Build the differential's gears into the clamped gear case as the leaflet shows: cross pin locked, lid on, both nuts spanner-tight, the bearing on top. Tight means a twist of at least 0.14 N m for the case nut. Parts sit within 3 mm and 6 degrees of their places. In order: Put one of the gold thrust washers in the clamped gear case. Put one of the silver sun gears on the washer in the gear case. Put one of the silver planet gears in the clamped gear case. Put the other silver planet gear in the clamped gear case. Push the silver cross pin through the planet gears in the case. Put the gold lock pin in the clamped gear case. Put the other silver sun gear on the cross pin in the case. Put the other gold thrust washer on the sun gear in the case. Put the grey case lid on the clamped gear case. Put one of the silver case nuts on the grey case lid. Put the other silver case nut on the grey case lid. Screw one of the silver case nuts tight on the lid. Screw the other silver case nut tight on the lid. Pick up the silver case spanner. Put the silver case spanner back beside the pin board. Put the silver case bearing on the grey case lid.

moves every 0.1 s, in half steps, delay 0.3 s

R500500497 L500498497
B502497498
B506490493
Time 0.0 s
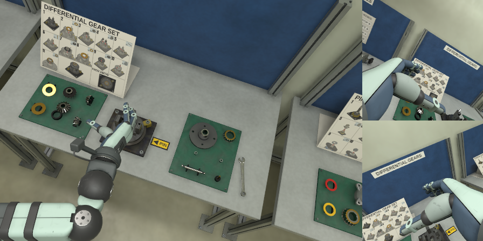C564 R473666331453535581587500550080t513490603i518589604m503590605r489590602e415653263 L344708346598509519518513402080t513510603i518411604m503411605r489410602e248707268

B511479485
B516469478
B521460471
B525452465
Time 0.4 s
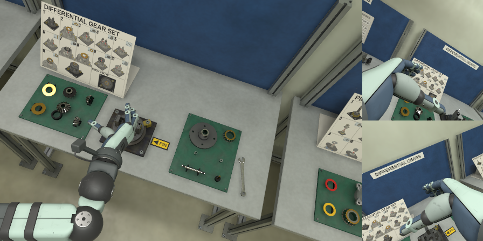C564 R480665330456536582588499547080t513490603i518589604m503590605r489590602e420653265 L352707349598508516515513402080t513510603i518411604m503411605r489410602e253707273

R504500499 L504500499 B527445461
B529442459
B530441458
B530440457
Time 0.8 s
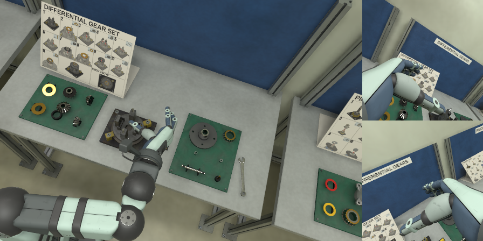C564 R512667330464536586592500538080t513490603i518589604m503590605r489590602e443653270 L387708362599509506505513401080t513510603i518411604m503411605r489410602e277707295

B529442459
B526447463
B524452466
B521460471
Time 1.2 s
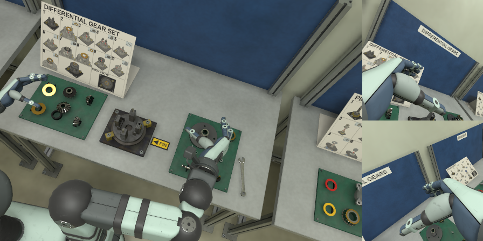C564 R544667325474535590596500528080t513490603i518589604m503590605r489590602e471653273 L423708371599509495494513401080t513510603i518411604m503411605r489410602e310707318

B516470478
B511479485
B505490492
hold
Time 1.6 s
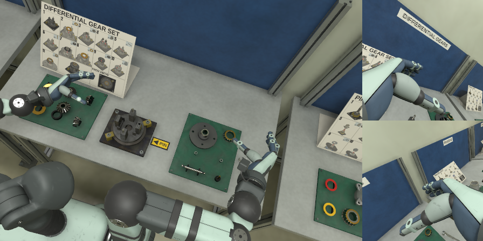C564 R571667319482535592598500519080t513490603i518589604m503590605r489590602e492652273 L453708374599509486485513402080t513510603i518411604m503411605r489410602e335707332

hold
hold
hold
hold
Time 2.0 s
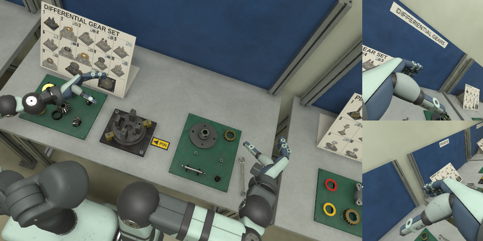C564 R572666317483535592598500518080t513490603i518589604m503590605r489590602e495653273 L456707374599508485484513402080t513510603i518411604m503411605r489410602e339707334

hold
hold
hold
hold
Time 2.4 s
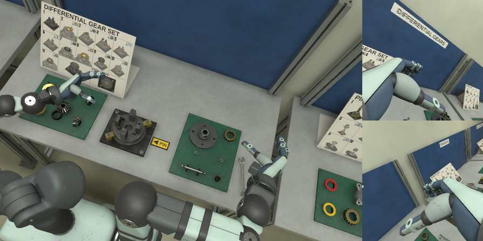C564 R573666318483535592598500518080t513490603i518589604m503590605r489590602e495653273 L457708375598509485484513402080t513510603i518411604m503411605r489410602e339707334

hold
E504500
E523501
E554503
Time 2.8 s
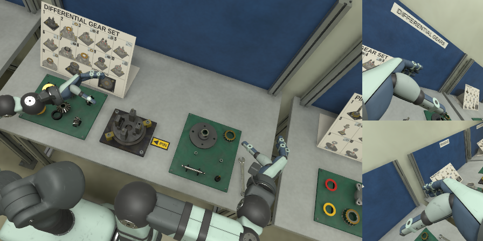C564 R572666317483535592598500518080t513490603i518589604m503590605r489590602e495653273 L456708375598509485484513402080t513510603i518411604m503411605r489410602e339707334

E587506
E609507
E612507
E595506
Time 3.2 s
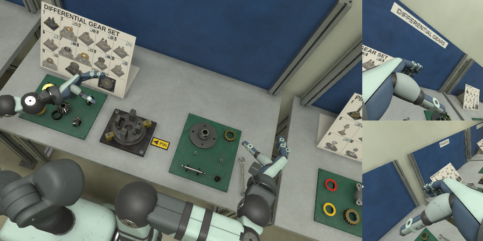C564 R573666317483535592598500518080t513490603i518589604m503590605r489590602e495653273 L456708375598509485484513402080t513510603i518411604m503411605r489410602e339707334

E562504
hold
hold
hold
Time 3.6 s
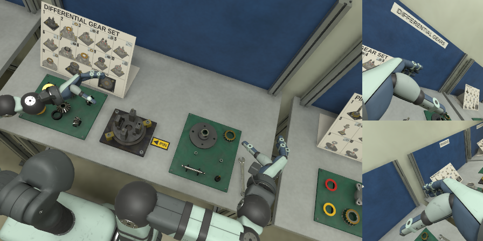C564 R572666317483535592598500518080t513490603i518589604m503590605r489590602e495653273 L456708375598509485484513402080t513510603i518411604m503411605r489410602e339707334

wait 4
Li499500500m500504500r500501500
Li498500500m500524497r500515501
Li496500500m501545480r500540492
Li496500500m501545466r502553468
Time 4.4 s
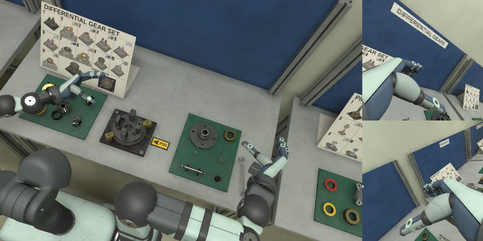C564 R572666317483535592598500518080t513490603i518589604m503590605r489590602e495653273 L456708375598509485484513402080t513510603i518411604m503411605r489410602e339707334

Lm501528462r502539454
Lr502517463
hold
Lm501501496r500500494
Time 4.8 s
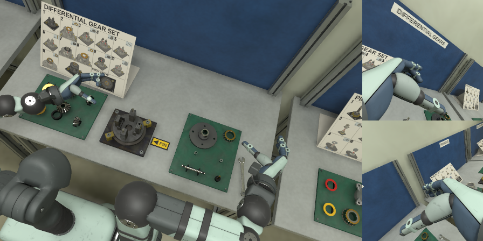C564 R572666317483535592598500518080t513490603i518589604m503590605r489590602e495653273 L456708375598509485484513402061t513510603i514412604m504461574r491464574e339707334

L499500498t500499500i500502500r500500498
L489510504504502507500t500496501i500505501
L477522512509504514500t500493501i500508498
L461536521513506521500t500491498i500508493
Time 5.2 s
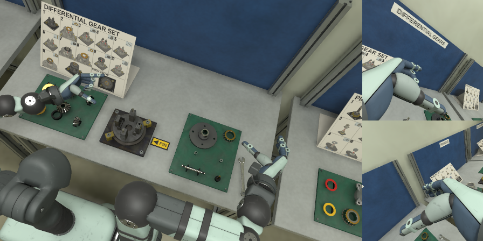C564 R572666317483535592598500518080t513490603i518589604m503590605r489590602e495653273 L456708375598509485484513402060t513510603i513412604m505463563r491466556e339707334

L448546528518508528500t500489492i500508489
L443552532519510532500t500489488i500507487
L444554533520510534500t500490488i500508491
L446556533520508534500t500490493i500509496
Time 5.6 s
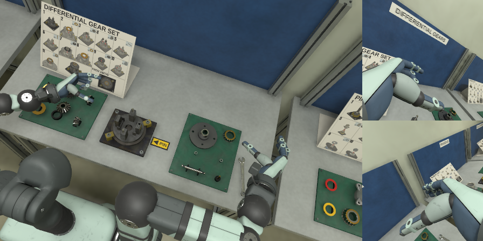C564 R573666317483535592598500518080t513490603i518589604m503590605r489590602e495653273 L449716379595524483478519404042t513500602i513426600m506463562r491466556e335712330

L447552530519508532500t501489497i501510499
L447550530519510532500t501490499i501505500
L445550531520510534500t501496499i501505500
L445550531520510534500i500503500
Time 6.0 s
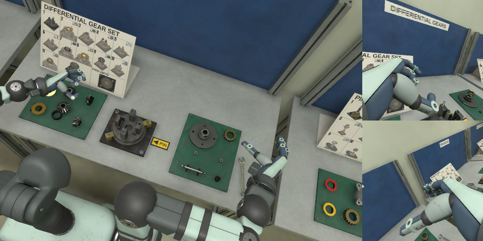C564 R572666317483535592598500518080t513490603i518589604m503590605r489590602e495653273 L438727386587546482468525409027t513489591i513435591m506463562r491466556e333716327

L447548530520510534500t500501500i500503500
L447548532520510534500t500499500
L447548532521508533500t500498500
L447548530521508533500t500497499i501504499r500500499
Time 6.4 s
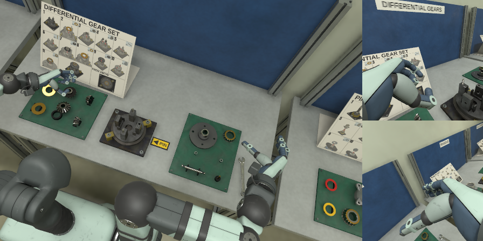C564 R572666317483535592598500518080t513490603i518589604m503590605r489590602e495653273 L426738393572567484455528415017t514482590i514441591m506463562r491466556e333716327

L449548530520510534500t500499500i500501500r500500499
L447548530520510534500t500499500i500501500
L448550528519508532500i500498501r500500501
L448548528519508532500t500499500r500500501
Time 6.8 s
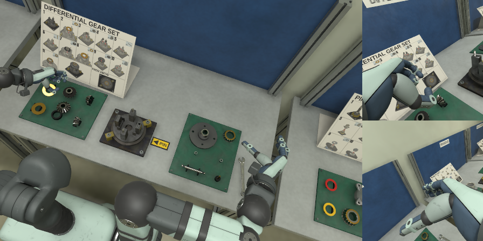C564 R572666317483535592598500518080t513490603i518589604m503590605r489590602e495653273 L412751401550586492441527424013t514480590i515444591m506463562r491466555e334714328

L447550530520510534500i500499500
L447550530521510533500
L449552530521508533500
L450560527519508532500
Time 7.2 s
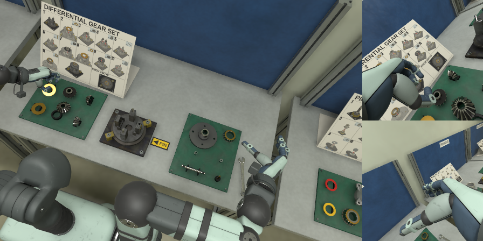C564 R572666317483535592598500518080t513490603i518589604m503590605r489590602e495653273 L400762408528596502430522432013t514479590i515442592m506463562r491466556e336711331

L454564526518508530500
L463562521515506525500
L473552513510504518500
L487530504505502509500
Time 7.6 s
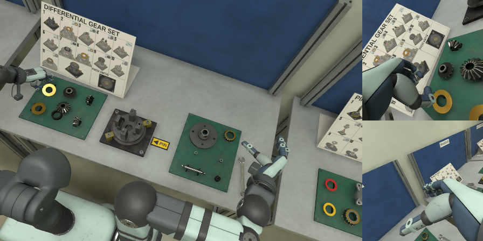C564 R572666317483535592598500518080t513490603i518589604m503590605r489590602e495653273 L389774414509599513423515438013t514479590i514443591m506463562r491466556e338711334

L497510499
hold
hold
hold
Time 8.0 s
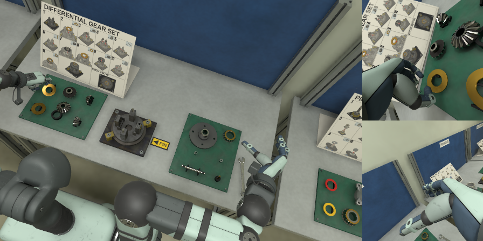C564 R572666318483535592598500518080t513490603i518589604m503590605r489590602e495653273 L384783417498598519420510441013t514479590i514443591m506463562r491466556e339711335

hold
L501496497
hold
hold
L501496497
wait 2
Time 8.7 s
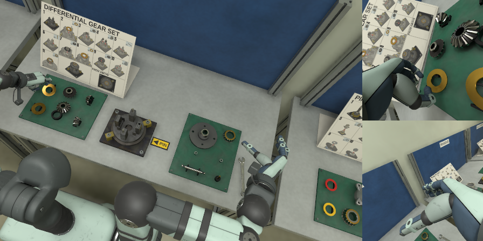C564 R572666317483535592598500518080t513490603i518589604m503590605r489590602e495653273 L384783417499598519420510441013t514479590i514443591m506463562r491466556e339711335

L501502497501508502500e501506504
L499504498503516503500
L497510499502524506500
L498512501502530506500
L500514500502534506500
L498514501504534507500
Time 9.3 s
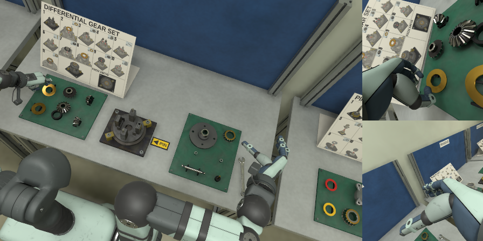C564 R572666317483535592598500518080t513490603i518589604m503590605r489590602e495652273 L384784417498598520414509450013t514479590i514443591m506463562r491466556e340712337

L498514501504530507500
L497516499502526506500
L499518498501518504500
L501520497501510502500
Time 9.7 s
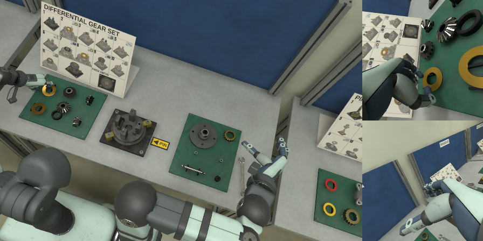C564 R572666318483535592598500518080t513490603i518589604m503590605r489590602e495652273 L383787418499597523405506469013t514479590i514443591m506463562r491466556e344711341

L501522497
L501520497
L501512497
hold
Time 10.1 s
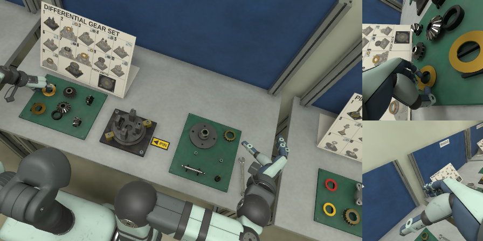C564 R572666318483535592598500518080t513490603i518589604m503590605r489590602e495652273 L383791418499597523402504481013t514479590i514443591m506463562r491466556e347712344

hold
Lt500497500i500503500
Lt500495500i500504500
hold
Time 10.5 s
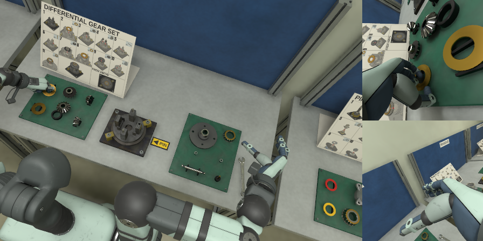C564 R572666317483535592598500518080t513490603i518589604m503590605r489590602e495652273 L383794418499597523402504481012t514479590i514443591m506463562r491466556e347713345

Li500504501
Lt500498500i500504501
Li500504500
Lt500498500i500505500
Lt500502500i501505500
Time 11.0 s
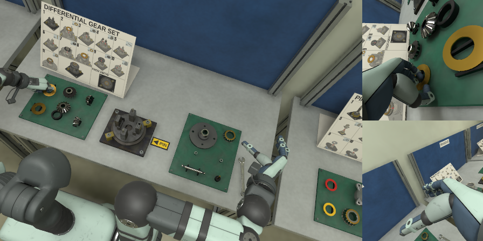C564 R572666317483535592598500518080t513490603i518589604m503590605r489590602e495652273 L383794418499597523402504481006t514474590i515447592m506464562r491466556e347713345

Lt500500499i500502499r500500499
Lt501497498i501503497m500500498r500500498
Lt501494498i501503498r500500497
Lm500500497
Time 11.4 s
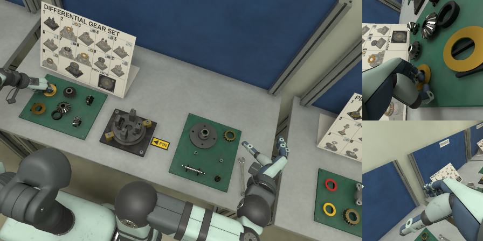C564 R572666317483535592598500518080t513490603i518589604m503590605r489590602e495652273 L383794418499597523402504481005t514475590i515451592m506464562r491466555e347713345

Lt500496499
Lr500500499
hold
L499496498
L499490498
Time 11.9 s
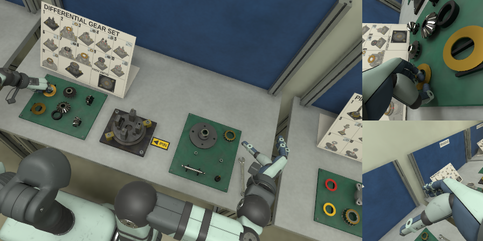C564 R572666317483535592598500518080t513490603i518589604m503590605r489590602e495652273 L383794418499597523402504481003t515473590i516451591m506463559r491466553e347713345

L502482499m500500499
L501478497t501496498i500504498r500499499
L505474496t501495498i500505498m500500498r500499498
L509466495i501506497m500500497
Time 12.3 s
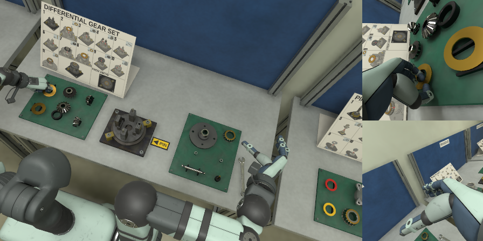C564 R572666318483535592598500518080t513490603i518589604m503590605r489590602e495652273 L383792419499597523402504481003t514473590i516451592m506463559r491466552e346712344

L519452487500498500500i501505498r500500498
L534434480500496500500t500497499i500503499m500500497r500499498
L551430470498494501500t500497499
L572440462498490501500t500497499i500503499m500499498r500499498
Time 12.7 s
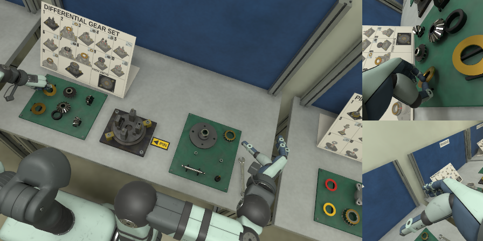C564 R572666318483535592598500518080t513490603i518589604m503590605r489590602e495652273 L386784417499597523402504480000t515469589i516456590m506463556r491465550e345708342

L582456456497488499500t500496499i500504499r500499498e497486491
L588464454497488499500t500502502i500499502m499500509r500502507e503486497
L587466452496490499500t500498502i500501502e514478504
L591466451497490499500t500497502e522474510
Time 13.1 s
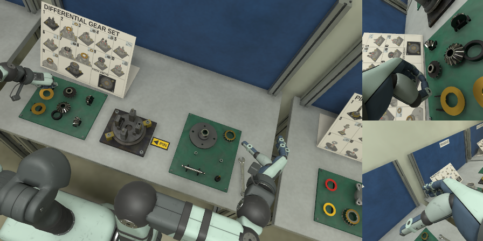C564 R572666317483535592598500518080t513490603i518589604m503590605r489590602e495652273 L399773410498598522404504473000t515467588i516457590m506463553r491464548e344703338

L573472461498490501500i500501500
L537484479t500499499i500502498
Lt500498498i500504498m500500498r500500498
L497500499i501504498m500500497
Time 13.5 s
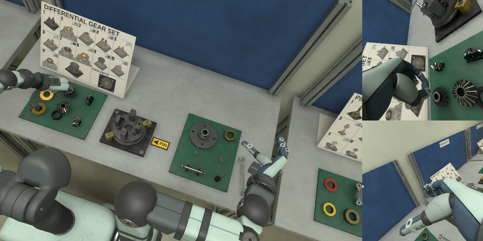C564 R573666317483535592598500518080t513490603i518589604m503590605r489590602e495652273 L418766401496598520406503465000t515466591i516456592m505463563r491466555e347698339

Lm500500498r500500498
L492502501500504500500t500500499i500500499
L481506506500512500500t500505500i499493500m500500501r500500501
L465514514500522500500t500511501i498486500m500500502r500500502
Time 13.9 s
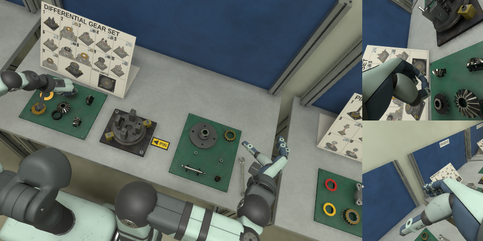C564 R572666318483535592598500518080t513490603i518589604m503590605r489590602e495652273 L417766401496598519406503466000t514467590i516458592m505463560r491466553e348697339

L452518520500528500500t500511501i498486500
L442522523500532500500
L442522523500534500500t500504500
L442524523499534503500
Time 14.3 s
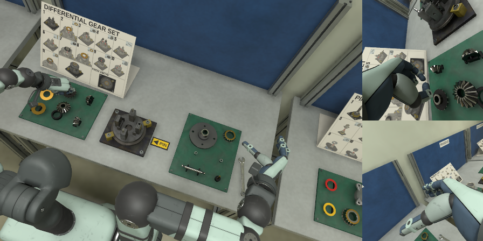C564 R573666317483535592598500518080t513490603i518589604m503590605r489590602e495652273 L411769404499598520402503479007t514475591i515446592m505463562r491466555e346700339

L443524525499534503500
L443524525500534500500
L441524526500536500500
L442530523501534502500
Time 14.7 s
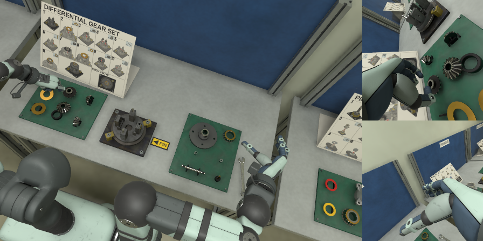C564 R572666317483535592598500518080t513490603i518589604m503590605r489590602e495652273 L397775410503598519400502507013t514479591i514442591m505463562r491466555e350701343

L444536523501532502500
L453536518500528500500
L465530514498522501500
L479518507500512500500
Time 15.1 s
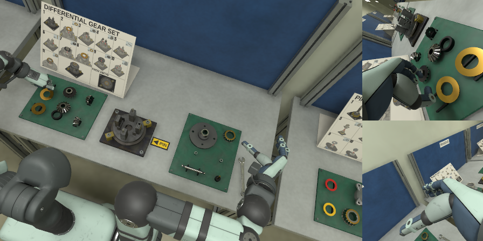C564 R572666318483535592598500518080t513490603i518589604m503590605r489590602e495652273 L386781415507598518404502529013t514479591i514442591m505463562r491466555e357705351

hold
L501498496501500502500
L501496496501500502500
hold
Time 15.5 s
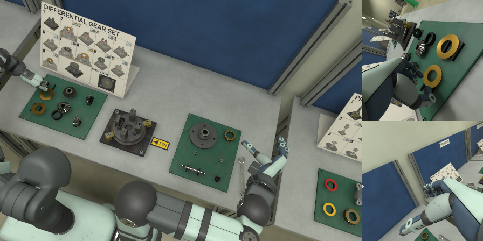C564 R572666318483535592598500518080t513490603i518589604m503590605r489590602e495652273 L381786417509598516408502539013t514479591i514442591m505463562r491466555e361712355

L501498497
hold
L503502497
L505516496499500503500
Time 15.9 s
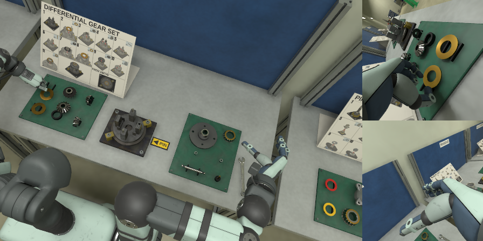C564 R572666317483535592598500518080t513490603i518589604m503590605r489590602e495652273 L381785417509598516408501539013t514479591i514442591m505463562r491466555e361711355

L504528494497500505500
L504530494499498504500
L503526497
L501524496
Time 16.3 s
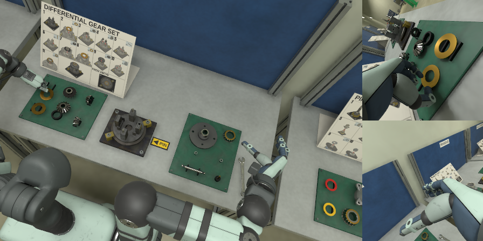C564 R572666317483535592598500518080t513490603i518589604m503590605r489590602e495652273 L381789417507599515408500539013t514479591i514442591m505463562r491466555e362713356

L501520496
L499510498
hold
hold
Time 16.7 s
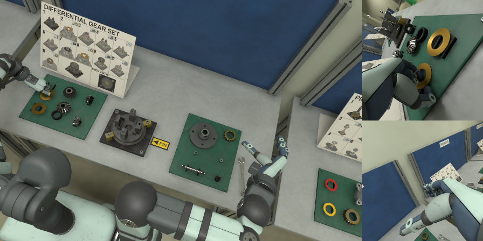C564 R572666317483535592598500518080t513490603i518589604m503590605r489590602e495652273 L381795417506599516408500538013t514479591i514442591m505463562r491466555e362716356

Li500500501
Lt500497500i500502501
Lt500495500i500504501
Li500504501
Li500505501
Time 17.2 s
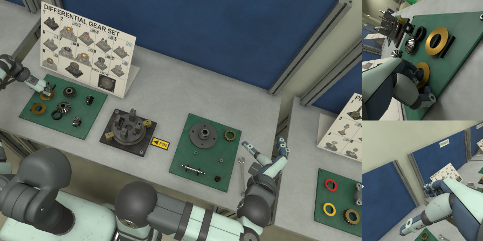C564 R572666317483535592598500518080t513490603i518589604m503590605r489590602e495652273 L381795417506599516408500538013t514478591i514442591m505463562r491466555e362716357

Li500505500
Lt500499500i501505500
Lt500498500i501505500
Lt500499500i500500501
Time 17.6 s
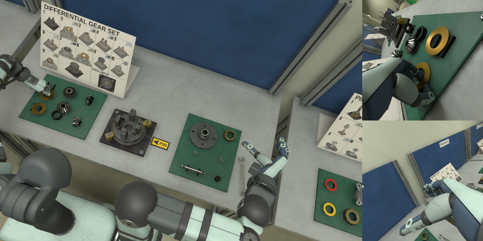C564 R573666317483535592598500518080t513490603i518589604m503590605r489590602e495652273 L382795417506599516408500538006t514474591i515448591m505463562r491466555e362716357

Lt500499498i500502499
Lt501494497i501506497m500500498r500500498
Lt501490495i502509495m500500497
Lt501491496r500500497
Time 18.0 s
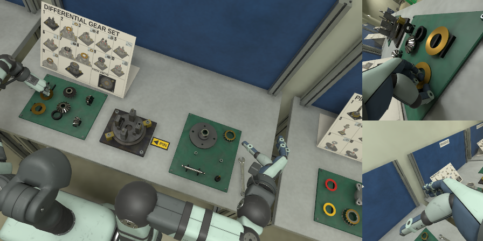C564 R572666317483535592598500518080t513490603i518589604m503590605r489590602e495652273 L381795417506599516408500538004t514473591i515450591m505463562r491466555e362716357

Lt501490496i501509496m500500497
Lr500500498
Li501509496m500500497r500500498
L501500497t502490495r500500498
